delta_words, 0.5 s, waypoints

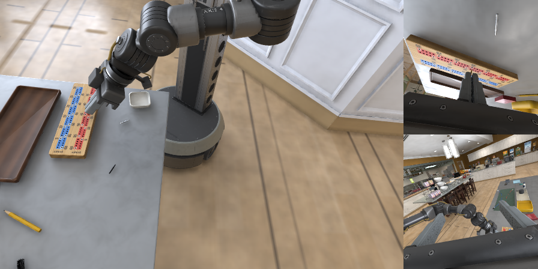R -243 108 735, 48 7 -88, -88 7 -47, 110. L -206 522 468, -57 81 -13, 24 2 -97, 2. Camera 573, 12 78 62, 99 -15 0

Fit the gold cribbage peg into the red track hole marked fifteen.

R right 0 L right 1 down 6 away 1 tipnear 4 tipleft 12 close 2
